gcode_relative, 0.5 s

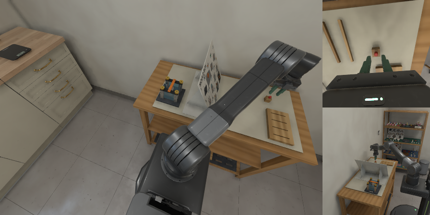R 662 -442 91, 0 0 -100, 0 -100 0, 30. Base. Camera -100 23 729, 53 20 -82, 35 -94 0

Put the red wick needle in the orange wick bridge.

G91 G1 X0.2 Y0.6 Z-23.6
